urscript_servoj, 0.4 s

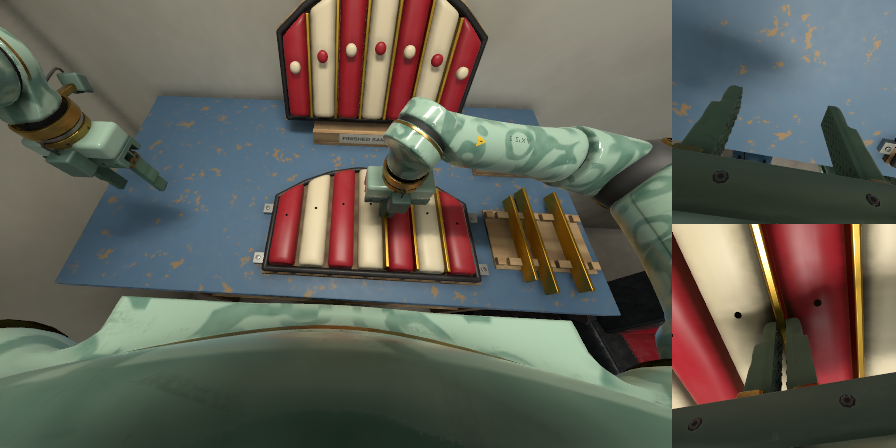R joints 78 31 -83 122 -149 118 49, 381 -93 47, 0 0 -100, 0 -100 0, 6. L joints 84 85 -74 127 124 -110 77, 375 379 126, 0 0 -100, 0 -100 0, 68. Torso joints 267. Base. Head 3 66. Camera 155 3 472, 41 2 -91, 5 -100 0
servoj([1.3599, 0.5492, -1.4467, 2.1376, -2.5969, 2.0595, 0.8566]) # right
rq_move(241) # right
servoj([1.4736, 1.4876, -1.2946, 2.2232, 2.1669, -1.9199, 1.3488]) # left
rq_move(98) # left
set_torso([0.267])
set_base([0.000, 0.000, 0.0000])
set_head([0.0522, 1.1499])

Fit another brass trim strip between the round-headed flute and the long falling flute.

servoj([1.3594, 0.5489, -1.4470, 2.1351, -2.5966, 2.0581, 0.8553]) # right
rq_move(206) # right
set_base([0.000, 0.000, -0.0004])
